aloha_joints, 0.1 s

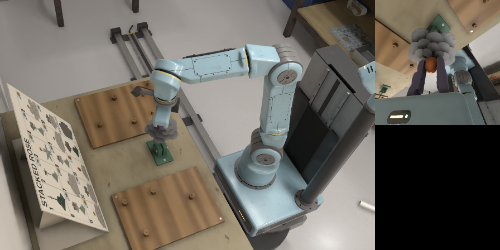R joints 34 4 19 98 -30 95 168, 432 -110 157, -1 1 -100, -53 -85 0, 21. Torso joints 290. Camera 799 595 1166, -34 -52 -79, -90 41 11
[0.599, 0.067, 0.330, 1.702, -0.516, 1.658, 2.937, 0.30, 0.290]

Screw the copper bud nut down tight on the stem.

[0.598, 0.067, 0.330, 1.704, -0.515, 1.655, 2.944, 0.17, 0.290]
